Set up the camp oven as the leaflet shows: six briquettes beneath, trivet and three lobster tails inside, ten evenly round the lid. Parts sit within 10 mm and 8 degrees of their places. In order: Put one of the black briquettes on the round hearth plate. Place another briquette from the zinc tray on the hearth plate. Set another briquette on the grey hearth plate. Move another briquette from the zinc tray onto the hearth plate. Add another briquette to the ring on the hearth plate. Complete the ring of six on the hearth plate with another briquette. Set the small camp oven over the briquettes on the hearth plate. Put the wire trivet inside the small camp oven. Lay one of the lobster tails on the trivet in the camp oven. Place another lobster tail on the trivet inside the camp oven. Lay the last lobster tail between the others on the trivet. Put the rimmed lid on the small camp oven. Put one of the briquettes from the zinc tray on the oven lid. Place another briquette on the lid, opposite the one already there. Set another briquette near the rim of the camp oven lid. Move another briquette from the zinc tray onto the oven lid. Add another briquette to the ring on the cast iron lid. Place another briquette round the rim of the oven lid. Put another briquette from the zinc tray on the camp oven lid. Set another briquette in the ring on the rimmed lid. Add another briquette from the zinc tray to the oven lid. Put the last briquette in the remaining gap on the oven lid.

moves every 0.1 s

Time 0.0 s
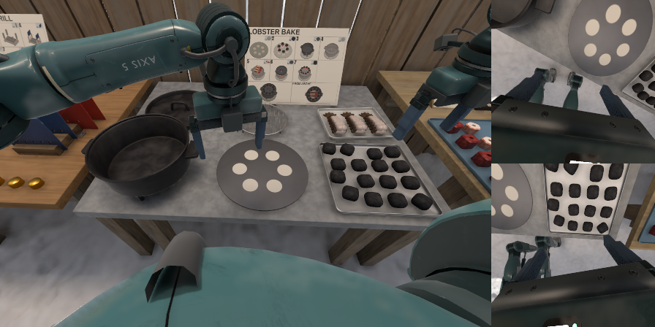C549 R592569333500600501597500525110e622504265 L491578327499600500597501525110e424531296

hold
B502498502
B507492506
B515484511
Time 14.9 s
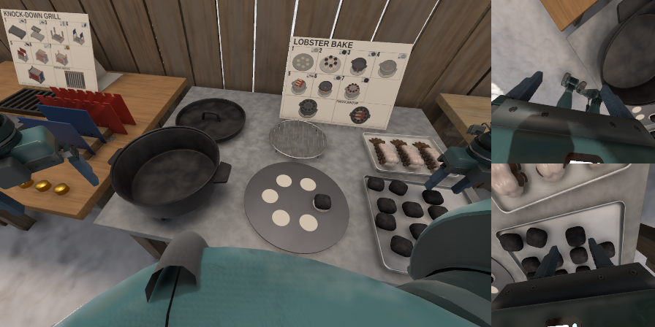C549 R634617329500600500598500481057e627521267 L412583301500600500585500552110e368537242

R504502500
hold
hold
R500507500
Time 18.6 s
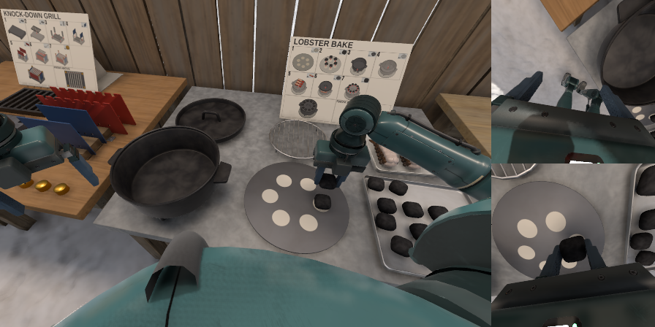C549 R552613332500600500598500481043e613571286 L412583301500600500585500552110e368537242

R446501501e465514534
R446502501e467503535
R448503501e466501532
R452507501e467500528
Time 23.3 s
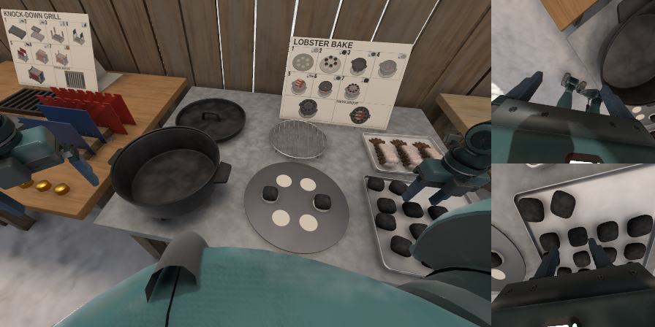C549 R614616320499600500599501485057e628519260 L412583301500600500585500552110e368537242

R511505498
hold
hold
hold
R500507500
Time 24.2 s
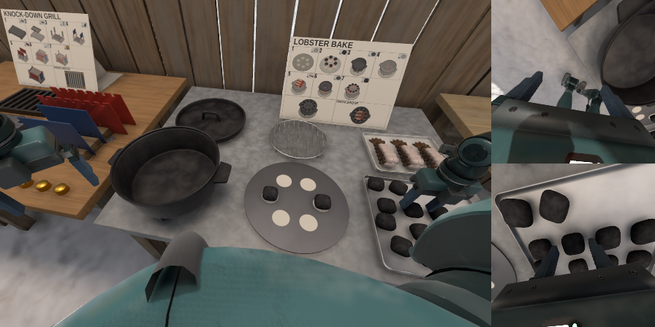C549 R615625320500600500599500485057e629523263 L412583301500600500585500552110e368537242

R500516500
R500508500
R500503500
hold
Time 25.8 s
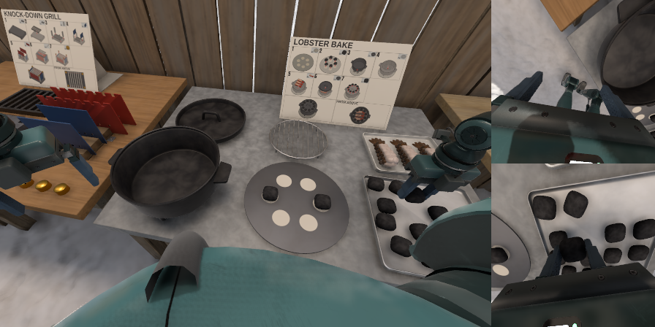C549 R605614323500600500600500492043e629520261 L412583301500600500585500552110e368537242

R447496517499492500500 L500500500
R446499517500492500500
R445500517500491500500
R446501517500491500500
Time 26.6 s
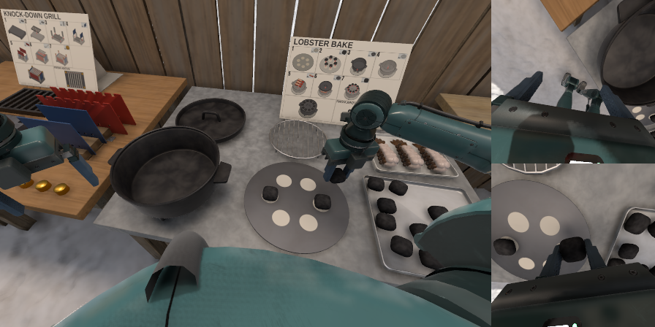C549 R559613338501600500599499517043e618559287 L412583301500600500585500552110e368537242

R445501517500492501500
R446503516500492501500
R450507516500492500500
R455511514501493500500
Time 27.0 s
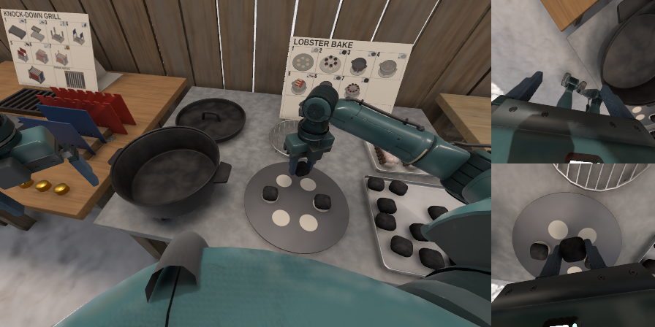C549 R537615345500600499596500528043e601570302 L412583301500600500585500552110e368537242

R469514509501494500500
R483515505500496500500
R493510503500498501500
hold
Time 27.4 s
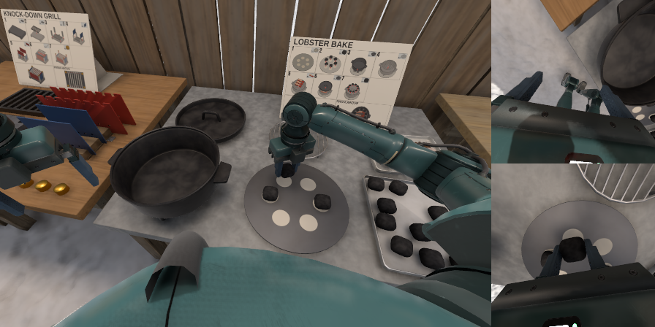C549 R530620347500600500594500533043e592574306 L412583301500600500585500552110e368537242

hold
R501500499
R501501499
R500507500
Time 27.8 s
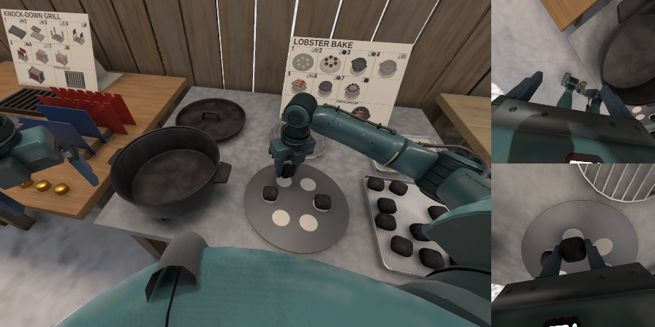C549 R530621347500600500594500533043e593574306 L412583301500600500585500552110e368537242

R500513500
R500516499
R500515499
R500513500
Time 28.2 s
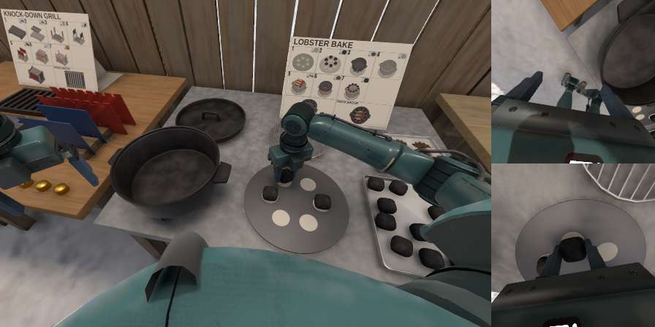C549 R530627346500600500594500533043e592576305 L412583301500600500585500552110e368537242

R500510500
R500506500
R500503500500501499511
hold
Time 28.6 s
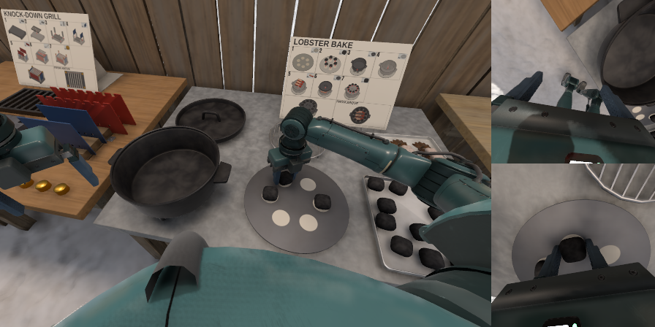C549 R530629347501600500595499532051e592577304 L412583301500600500585500552110e368537242

R500501500500500500500
hold
hold
hold
R500489500
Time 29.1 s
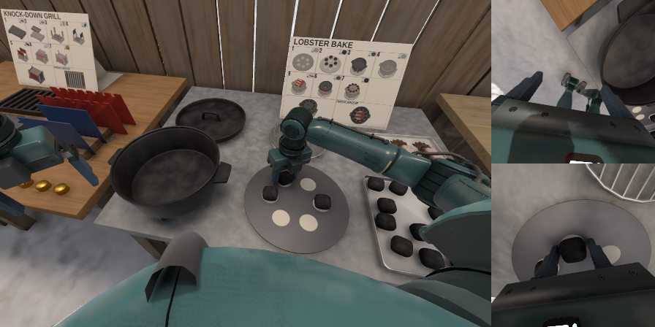C549 R530629347500600500595500533054e592577304 L412583301500600500585500552110e368537242

R502478499
R511470495500502500500
R522469489500505500500
R535476482500506500500
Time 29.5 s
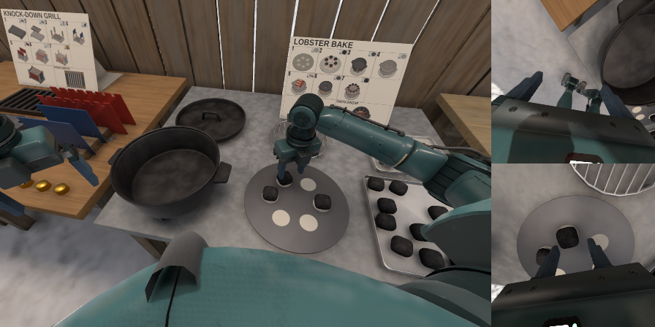C549 R535618344500600500596500530054e597573303 L412583301500600500585500552110e368537242

R545488476500507500500
R550496474500507500500
R550499474499507500503
R549500474499507500500
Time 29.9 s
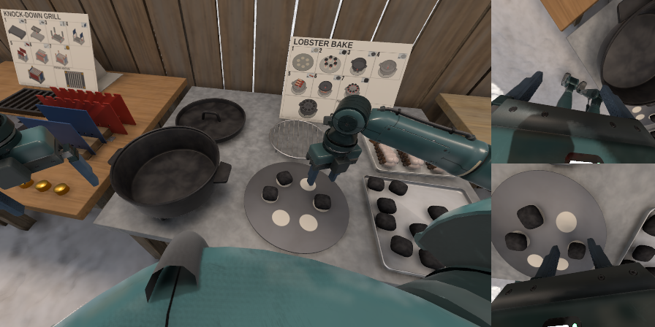C549 R552615335500600501598500521054e615563289 L412583301500600500585500552110e368537242

R550500474499507500500
R550500473499507500500
R550500474500507500500
R551500474500507500500
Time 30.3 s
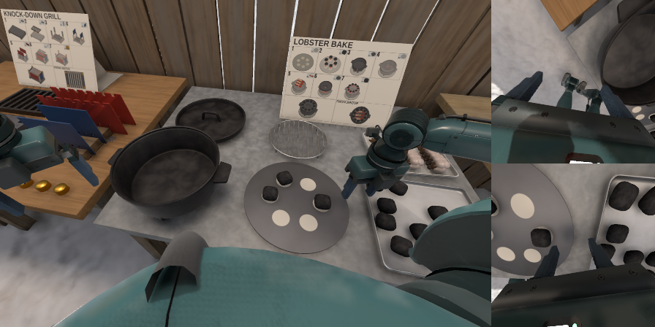C549 R576615323500600500600500510057e628539273 L412583301500600500585500552110e368537242

R551499474500507500500e503437466
R550499474499507500500e498448468
R549500474500507500500
R547502476500506499500
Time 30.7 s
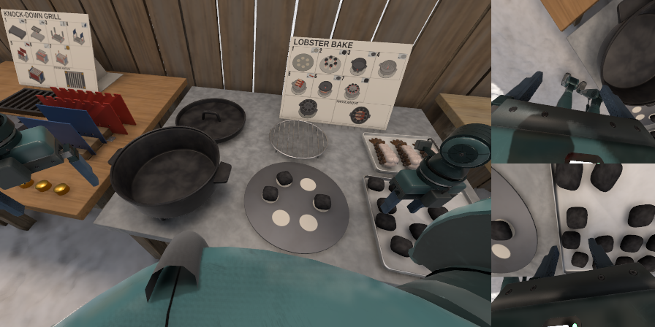C549 R597615311500600500600500500057e627515259 L412583301500600500585500552110e368537242

R544503478500506499500
R533505484499505500500
R522506489500503500500
R510505494500501500500
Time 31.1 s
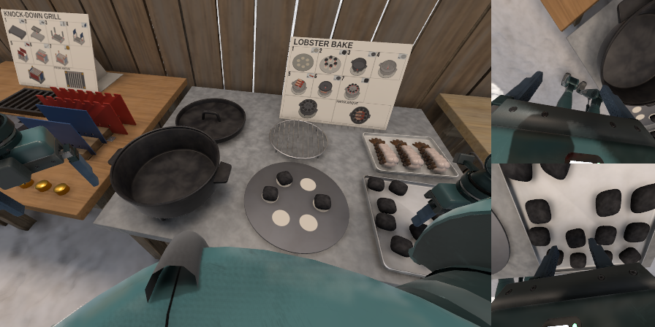C549 R612617304500600500600500493057e625508254 L412583301500600500585500552110e368537242

hold
hold
R500500501
R500501501
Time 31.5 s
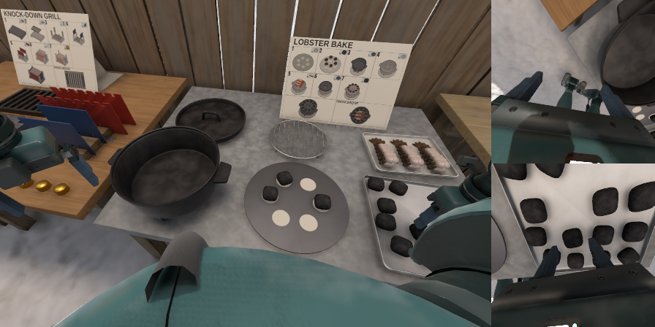C549 R612617304500600500600500493057e625508254 L412583301500600500585500552110e368537242

R500507501
R499514501
R499521500500499500500
R499523500
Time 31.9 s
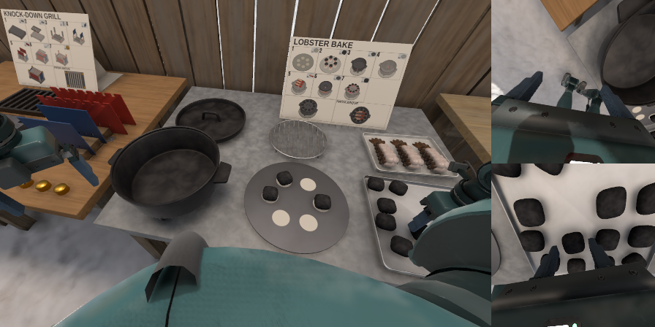C549 R612623304500600500600500493057e626511257 L412583301500600500585500552110e368537242

R500520500
R500515500
R500509500
hold
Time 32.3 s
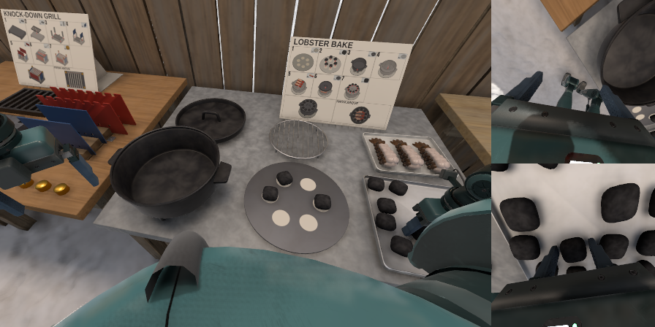C549 R612630304500600500600500494057e628516260 L412583301500600500585500552110e368537242

hold
R500499500500500500476
hold
hold
hold
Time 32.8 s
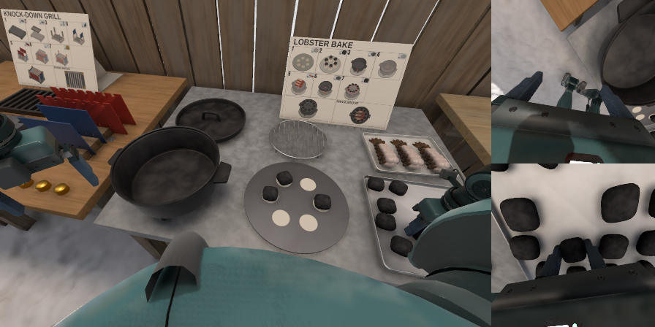C549 R612630304500600500600500494043e628516260 L412583301500600500585500552110e368537242

hold
hold
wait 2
R500490500
R499479500
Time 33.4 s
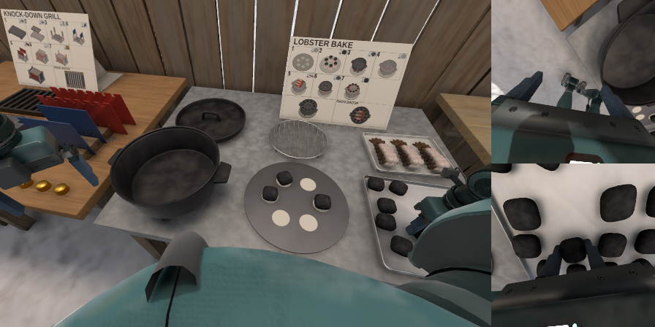C549 R612627304500600500600500494043e627515259 L412583301500600500585500552110e368537242

R495468501500498500500
R487465502499496500500
R471472503499495500500
R455484504500493500500
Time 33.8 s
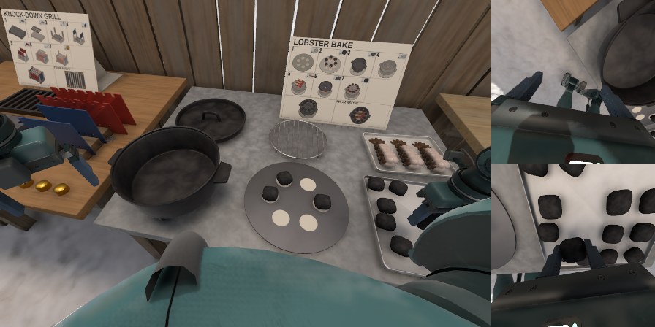C549 R603614305501600500600499499043e625508255 L412583301500600500585500552110e368537242

R448494505500492500500
R447498506500492500500
R447500506500492501500
R447500506500492501500
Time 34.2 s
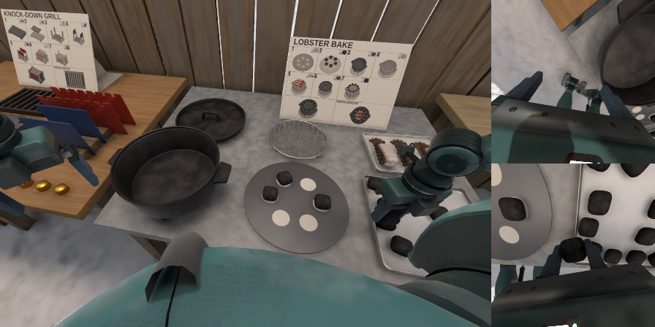C549 R581613307500600500599500512043e628518263 L412583301500600500585500552110e368537242

R447500506500492500500
R447500507500492500500
R447501506501492500500
R447503506501492500500e476574537
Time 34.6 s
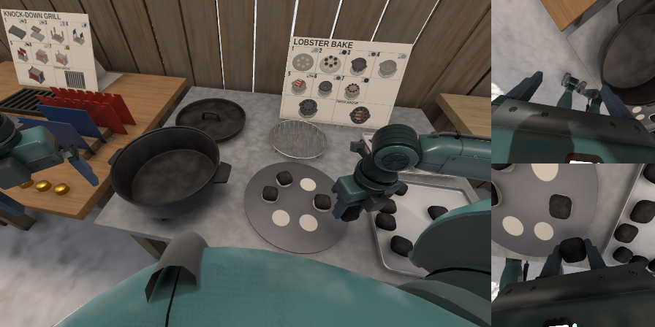C549 R558614310500600500597499523043e626546276 L412583301500600500585500552110e368537242

R451506506500492500500
R458510505500493500500
R473515502500495501500
R487516501500496501500
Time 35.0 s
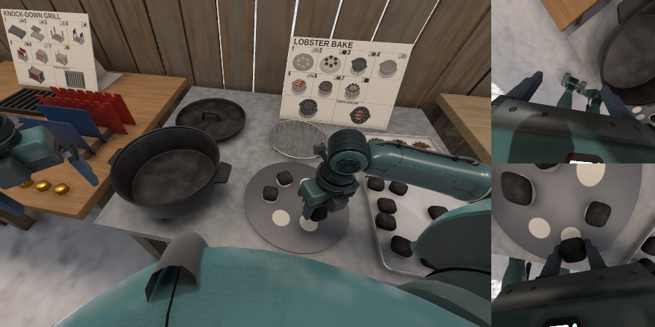C549 R543618312500600500595500532043e614568288 L412583301500600500585500552110e368537242

R496511500
hold
R500501499
hold
R500501500
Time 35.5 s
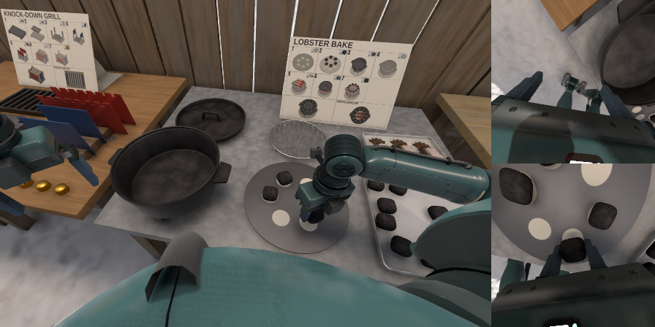C549 R542620312500600500595500533043e614569288 L412583301500600500585500552110e368537242

R500506501
R500512501
R500516501
R500516501
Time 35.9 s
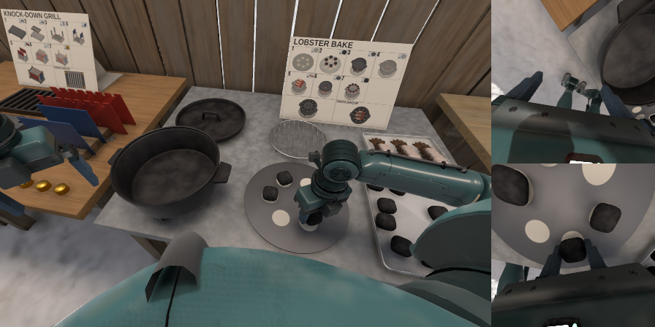C549 R542625312500600500594500533043e613571287 L412583301500600500585500552110e368537242

R500513500
R500509499
R500506500
R500503500500500500511
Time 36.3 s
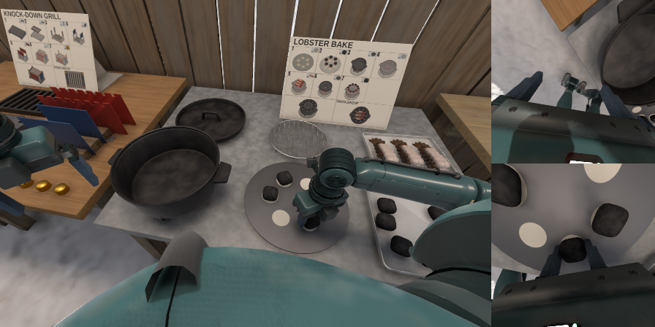C549 R542629312500600500594500533043e613572286 L412583301500600500585500552110e368537242

hold
hold
hold
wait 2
R500490500
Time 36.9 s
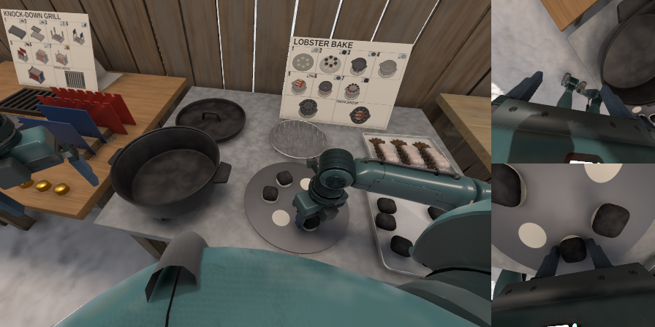C549 R542629312500600500594500533054e613572286 L412583301500600500585500552110e368537242

R501479500
R510470498500499500500
R522468494500498500500
R537477488500498499500
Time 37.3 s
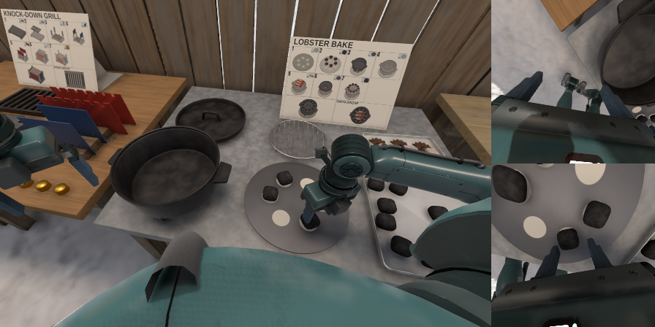C549 R547618311500600500594500534054e618564285 L412583301500600500585500552110e368537242

R548488484499498500500
R553496483499497500500
R554498483500497500500
R555500483500497500500
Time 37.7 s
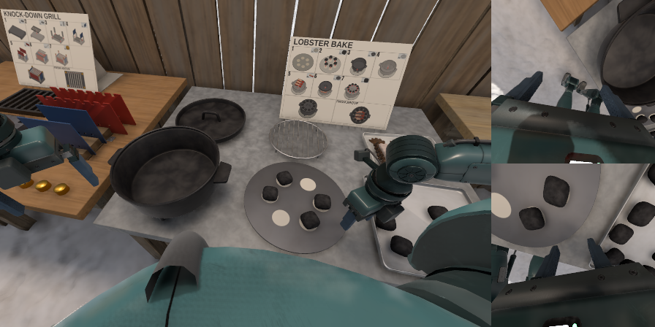C549 R568615304500600500593500538054e628532270 L412583301500600500585500552110e368537242

R554500484500498500500e493428468
R554499484500498500500e488444470
R554499484500497500500
R555500484500497500500
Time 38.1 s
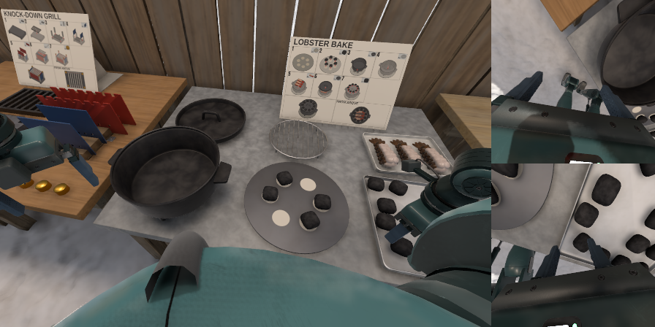C549 R591615297500600500591500542054e624506257 L412583301500600500585500552110e368537242

R555500484500497500500
R554500484500497500500
R554500484500497500500
R553500484500497500500
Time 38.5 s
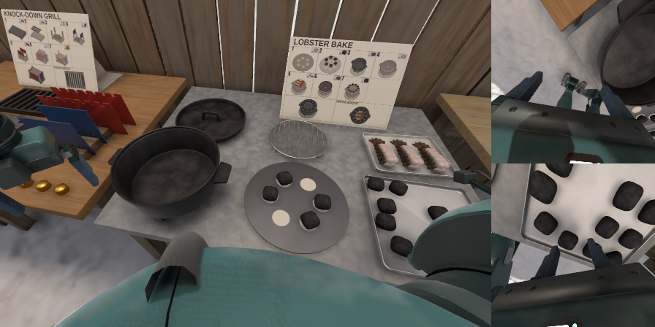C549 R614615290500600500589500545054e620497250 L412583301500600500585500552110e368537242

R553500484500497499500
R551501484500497499500
R546503486499497500500
R535506489499497500500
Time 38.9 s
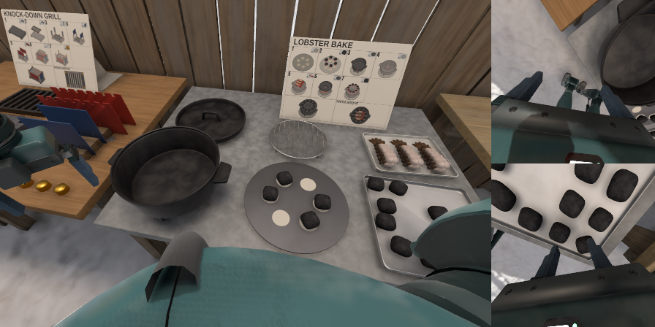C549 R634615284500600500588500548054e621500241 L412583301500600500585500552110e368537242

R523507493
R511505497
R503502499
hold
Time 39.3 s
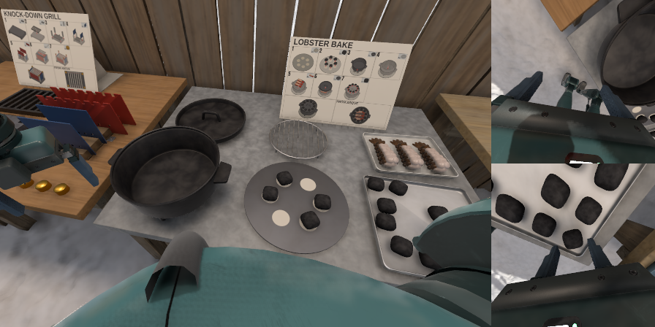C549 R642618281500600500587500550054e623503240 L412583301500600500585500552110e368537242

hold
R500507500500499500500
R500515499
R500521499
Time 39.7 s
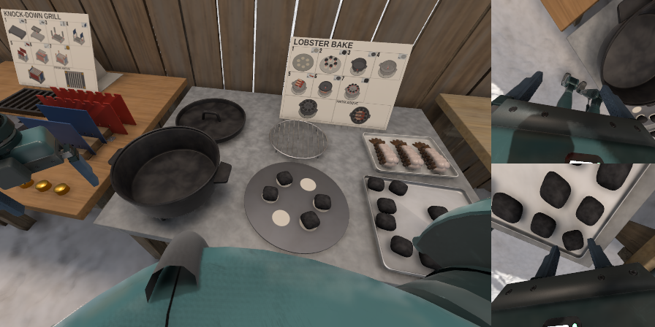C549 R642621281500600500586500550054e624505242 L412583301500600500585500552110e368537242

R500522500
R500520500
R500515500
R500508499
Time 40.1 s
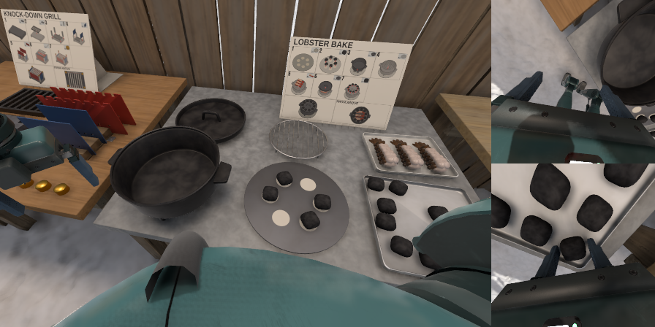C549 R642629281500600500586500550054e626510246 L412583301500600500585500552110e368537242

hold
R500500500
R500500501500499500479
hold
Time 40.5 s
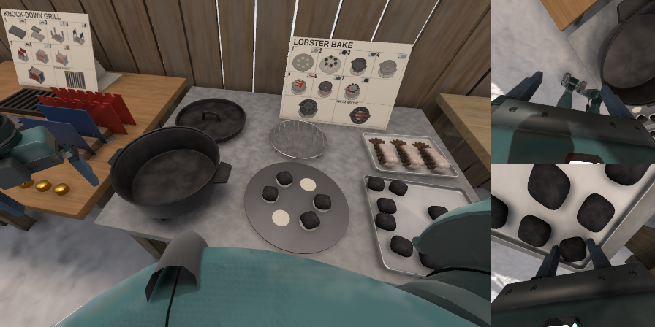C549 R642630281500600500586500551048e626510246 L412583301500600500585500552110e368537242

hold
hold
hold
hold
R500489500
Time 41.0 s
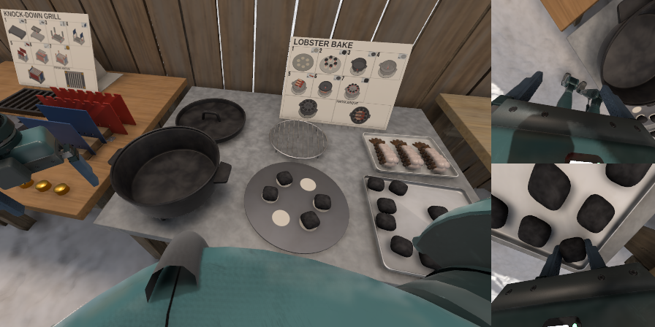C549 R642630281500600500586500551043e626510246 L412583301500600500585500552110e368537242

R499477500
R493467504
R485464510500498500500
R472472519500496500500
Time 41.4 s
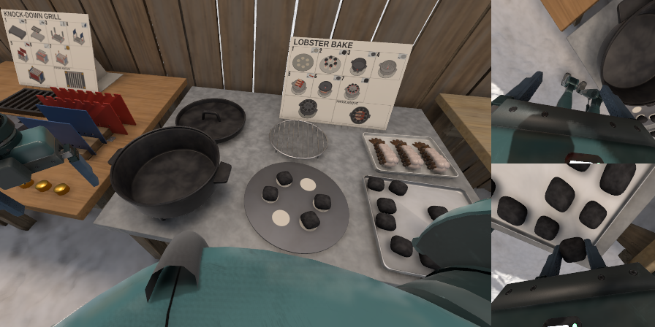C549 R639617283501600500586500552043e622502241 L412583301500600500585500552110e368537242

R460485526500496500500
R453495531500496500500
R453499531500495501500
R452500531500495501500
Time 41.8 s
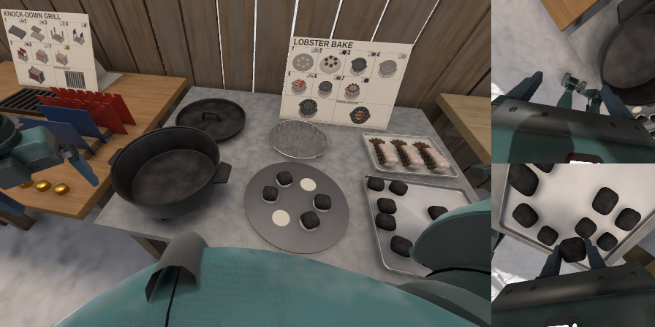C549 R621613295501600499582500558043e622500248 L412583301500600500585500552110e368537242

R452500531501496500500
R452501532501496500500
R453501532500495500500
R453501532500495500500
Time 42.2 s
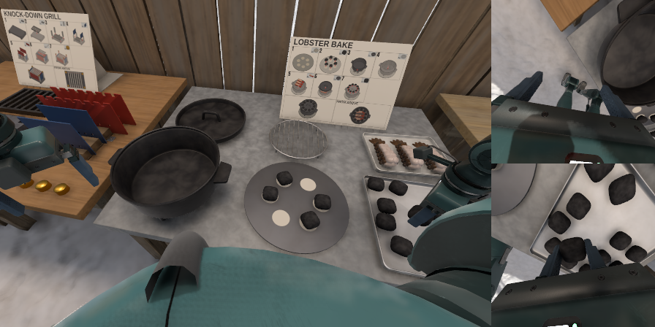C549 R603613307501600500578499562043e625508259 L412583301500600500585500552110e368537242

R453500531500496501500
R452500532500496501500
R453500532501495500500
R453500532501495500500
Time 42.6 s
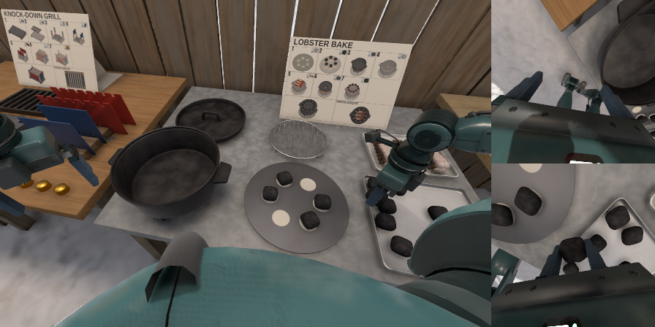C549 R580613322500600500573500568043e628533271 L412583301500600500585500552110e368537242

R453500532501496500500e481585534
R452501533500495500500e468577540
R452503532500495500500e461558541
R454506529500495500500
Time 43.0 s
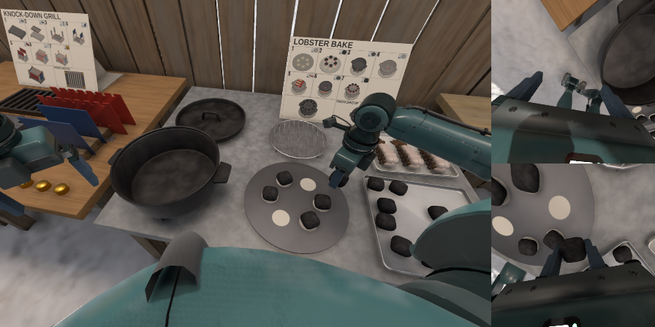C549 R561614336500600500569500572043e617564286 L412583301500600500585500552110e368537242

R460510525501496500500
R473515516501497500500
R487517508500498500500
R496512502
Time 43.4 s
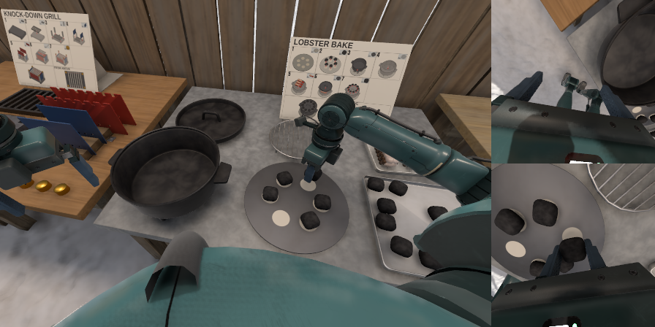C549 R549619343501600500566500575043e605574295 L412583301500600500585500552110e368537242

hold
hold
hold
R500506499
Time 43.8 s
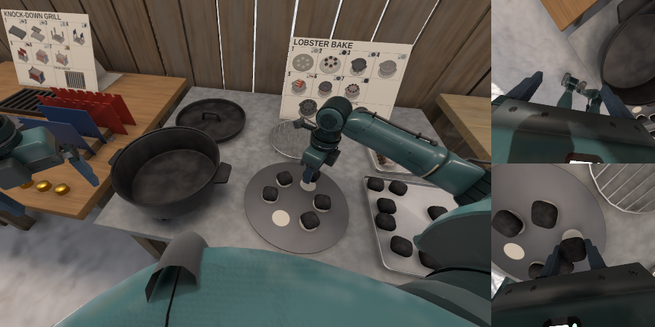C549 R548621343500600500566500576043e605574295 L412583301500600500585500552110e368537242

R499511499
R499515499
R500514500
R500512500
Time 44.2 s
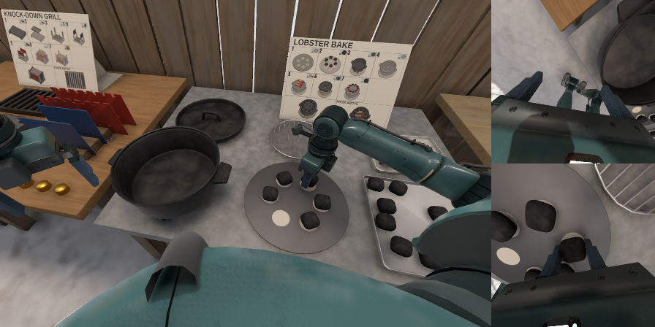C549 R548627343500600500566500576043e605576294 L412583301500600500585500552110e368537242

R500508500
R500505500
R500503500500500500511
hold
